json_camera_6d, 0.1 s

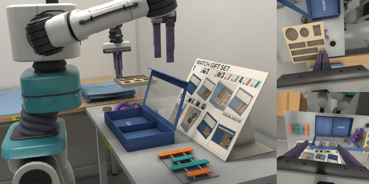R 90 -127 1114, 4 97 23, -24 -22 95, 128. L -95 -80 1545, 6 97 23, -94 14 -32, 4. Base. Camera 447, -4 -97 -23
{"right": {"position": [0.090, -0.127, 1.114], "rotation": [-0.969, 0.096, -0.226, -0.242, -0.218, 0.946], "gripper": 0.128}, "left": {"position": [-0.095, -0.080, 1.545], "rotation": [0.340, 0.198, -0.919, -0.938, 0.138, -0.317], "gripper": 0.004}, "base": [0.000, 0.000, 0.000]}

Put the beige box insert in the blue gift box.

{"right": {"position": [0.090, -0.127, 1.114], "rotation": [-0.969, 0.098, -0.225, -0.242, -0.217, 0.946], "gripper": 0.128}, "left": {"position": [-0.139, -0.101, 1.515], "rotation": [0.257, 0.211, -0.943, -0.965, 0.102, -0.240], "gripper": 0.000}, "base": [0.000, 0.000, 0.000]}
